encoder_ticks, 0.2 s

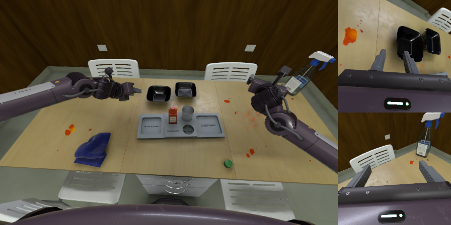R joints 25 64 -41 113 24 -66 61, 618 -391 222, 83 -48 -29, -50 -87 0, 110. L joints 83 58 -100 95 -27 -8 128, 646 198 109, 63 -38 -68, -4 -89 45, 40. Torso joints 657. Base. Camera 131 3 611, 61 3 -79, 4 -100 0
2333,2773,1577,3336,2319,1292,2737,110,2991,2707,909,3134,1742,1956,3508,40,657,0,0,2048

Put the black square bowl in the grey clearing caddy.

2332,2774,1577,3338,2320,1292,2737,110,2955,2653,917,3070,1789,1945,3512,38,657,0,0,2048
